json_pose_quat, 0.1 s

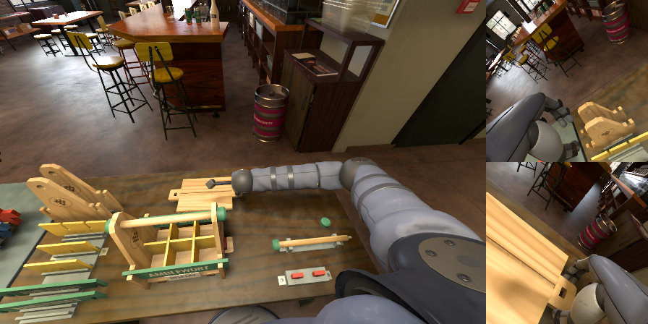R 546 -170 32, 0 0 -100, 96 -28 0, 46, tips 16 16 124, 23 77 125, 6 76 125, -10 43 56, -22 42 51. L 595 412 365, 0 0 -100, -97 25 0, 30, tips 15 -25 124, 24 -70 125, 7 -69 125, -10 -40 66, -22 -39 60. Base. Camera 126 -30 658, 65 -26 -72, -37 -93 0
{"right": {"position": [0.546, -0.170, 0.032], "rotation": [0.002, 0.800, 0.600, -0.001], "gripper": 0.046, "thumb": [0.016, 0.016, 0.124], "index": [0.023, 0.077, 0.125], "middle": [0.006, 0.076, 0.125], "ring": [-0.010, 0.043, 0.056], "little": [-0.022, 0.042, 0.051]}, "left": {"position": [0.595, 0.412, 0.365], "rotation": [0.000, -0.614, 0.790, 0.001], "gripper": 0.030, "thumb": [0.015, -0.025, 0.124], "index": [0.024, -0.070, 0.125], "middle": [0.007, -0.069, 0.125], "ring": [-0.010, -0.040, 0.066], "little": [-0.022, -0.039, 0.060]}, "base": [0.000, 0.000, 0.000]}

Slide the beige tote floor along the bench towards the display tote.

{"right": {"position": [0.550, -0.157, 0.032], "rotation": [0.002, 0.801, 0.599, -0.001], "gripper": 0.031, "thumb": [0.018, 0.038, 0.120], "index": [0.023, 0.066, 0.123], "middle": [0.006, 0.065, 0.122], "ring": [-0.011, 0.043, 0.056], "little": [-0.021, 0.041, 0.051]}, "left": {"index": [0.024, -0.069, 0.125], "ring": [-0.010, -0.040, 0.065], "little": [-0.021, -0.039, 0.060]}}
